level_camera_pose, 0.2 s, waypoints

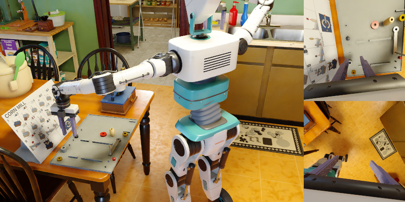R 383 517 1841, 0 100 0, 86 0 51, 128. L -450 868 1228, 0 100 1, 98 0 -21, 46. Base. Camera 1732, -1 49 87, 100 3 0
R596629710500600500586500551128 L387717557500600501598500479046 B500500500

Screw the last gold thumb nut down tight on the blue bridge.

L382722545499600500600501493046
